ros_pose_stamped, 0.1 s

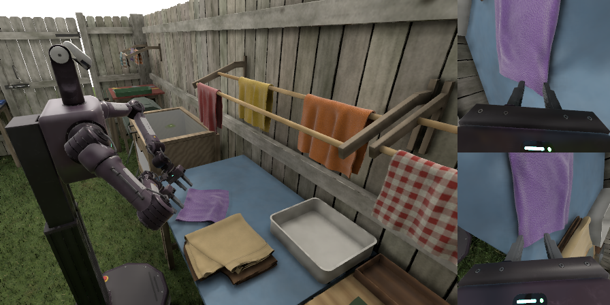R 358 -120 56, 54 -35 -77, 64 -42 64, 40. L 465 40 55, 54 -36 -76, -64 42 -65, 36. Base. Camera 137 -1054 811, 43 79 -44, 88 -48 -1
right_pose: {position: {x: 0.3584, y: -0.1202, z: 0.0561}, orientation: {x: 0.827, y: 0.446, z: 0.161, w: 0.301}}
right_gripper: {position: 0.0404}
left_pose: {position: {x: 0.4648, y: 0.0396, z: 0.0547}, orientation: {x: -0.444, y: 0.827, z: -0.303, w: 0.164}}
left_gripper: {position: 0.0362}
base: {forward: 0.0000, left: 0.0000, turn_left: 0.000}

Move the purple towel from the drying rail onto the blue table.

right_pose: {position: {x: 0.3535, y: -0.1165, z: 0.0698}, orientation: {x: 0.829, y: 0.454, z: 0.156, w: 0.287}}
left_pose: {position: {x: 0.4560, y: 0.0459, z: 0.0674}, orientation: {x: -0.455, y: 0.829, z: -0.286, w: 0.158}}
left_gripper: {position: 0.0402}
base: {forward: 0.0000, left: 0.0001, turn_left: 0.000}
